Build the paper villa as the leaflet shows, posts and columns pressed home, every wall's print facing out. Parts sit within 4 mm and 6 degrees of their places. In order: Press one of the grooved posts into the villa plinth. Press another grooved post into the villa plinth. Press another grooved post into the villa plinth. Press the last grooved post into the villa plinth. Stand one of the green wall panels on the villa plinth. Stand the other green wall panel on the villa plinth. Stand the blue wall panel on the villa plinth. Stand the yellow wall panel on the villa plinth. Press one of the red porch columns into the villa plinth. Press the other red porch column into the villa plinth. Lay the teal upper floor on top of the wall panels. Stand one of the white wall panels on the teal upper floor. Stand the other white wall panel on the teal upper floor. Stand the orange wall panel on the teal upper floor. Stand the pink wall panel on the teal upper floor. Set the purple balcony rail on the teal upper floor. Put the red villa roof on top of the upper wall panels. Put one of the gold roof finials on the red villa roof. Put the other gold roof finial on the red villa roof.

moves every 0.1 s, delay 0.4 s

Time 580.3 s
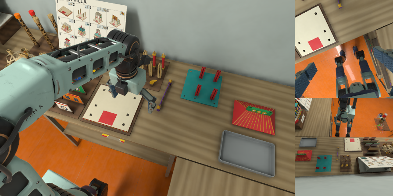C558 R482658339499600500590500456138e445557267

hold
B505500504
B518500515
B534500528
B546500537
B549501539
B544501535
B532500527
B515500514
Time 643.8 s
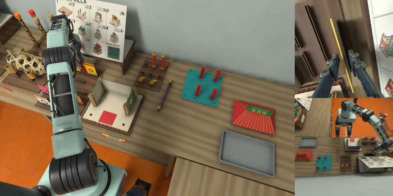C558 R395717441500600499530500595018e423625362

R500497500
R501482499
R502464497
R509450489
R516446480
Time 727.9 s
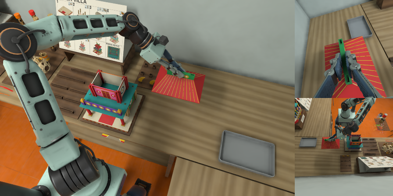C558 R522658378570568479471500404011e411584334

R439487505
R437493506
R436497506
R436500505
R437501505
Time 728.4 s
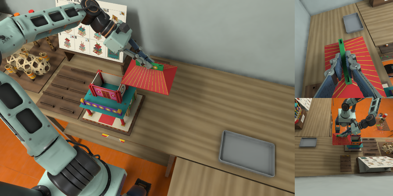C558 R490648381570568479471500404011e398583321

R444510505
R458524504
R474530502
R490525501
R498516501
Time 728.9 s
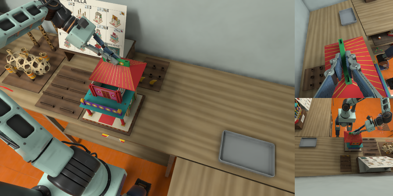C558 R456648385570568478471499404011e388589316

R500507501
hold
hold
hold
R500503500500501500500
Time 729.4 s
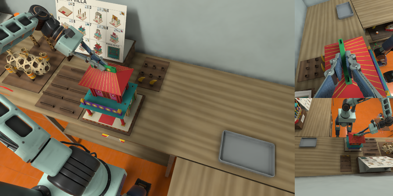C558 R447660386570567477470499404011e384595317

R500507499
R500508500
R500507500
R500507500e496506501
R500507500
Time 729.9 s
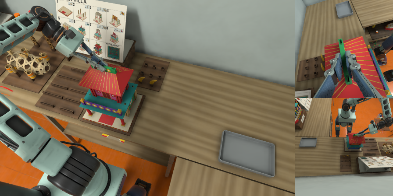C558 R447661386570568477469499405011e384595318

R499507500
R500506500
R500505500
R500504500
hold
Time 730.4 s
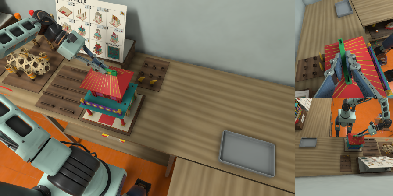C558 R447665386570567477470499405011e382598318

hold
R500500500500500500517
hold
hold
hold
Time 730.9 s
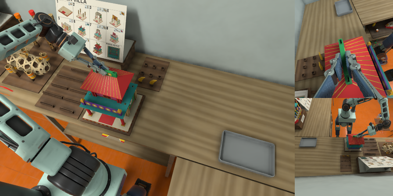C558 R447667386570567477470499405011e382598319

R500498500
R500490500
R502479502500500501500
R512472512501500506500
R524472525503500512500
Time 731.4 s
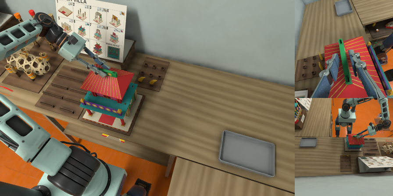C558 R447667386570567477470499405028e382598319

R535491535505501520500
R539512540507500527500
R538529541509500529500
R534538538509500528500
R527547531508500523500
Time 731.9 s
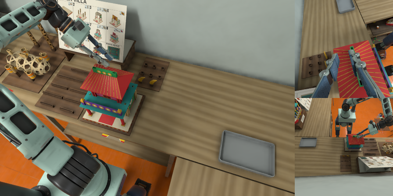C558 R456656395557580480469498405028e395589325

R523554526506500519500
R518558521505499514500e529520529
R516560518505499511500
R514563516504500509500
R514562515503500507500
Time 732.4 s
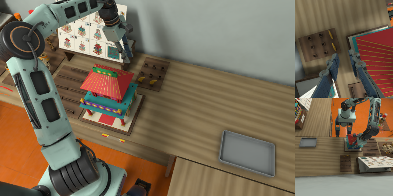C558 R474677413515599493469498405028e423588343

R510562512502500505500
R506559507502500503500
R502551503
R500542500e501522510
R499530500e499517507
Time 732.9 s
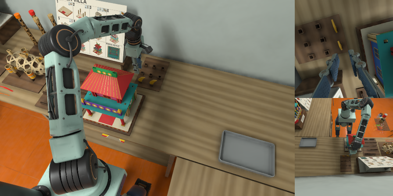C558 R482710422500600498470498405028e437604357

R499519500e500510504
R500509500e500505502
R500503499
hold
hold
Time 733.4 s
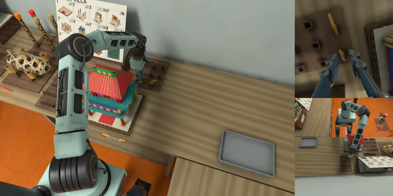C558 R483729423499600499470499405028e440614362

R500500500500500500472
hold
hold
hold
hold
hold
